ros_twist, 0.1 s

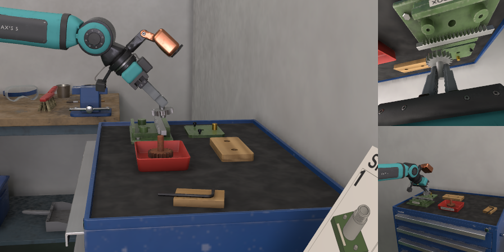R 736 -126 1059, 69 -8 -72, 11 99 -1, 13. Camera 494 -1310 1277, 25 94 -23, 97 -25 1

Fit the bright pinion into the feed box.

twist: {linear: {x: -0.060, y: 0.087, z: -0.025}, angular: {x: 0.00, y: -0.04, z: 0.14}}
gripper: {position: 0.000}
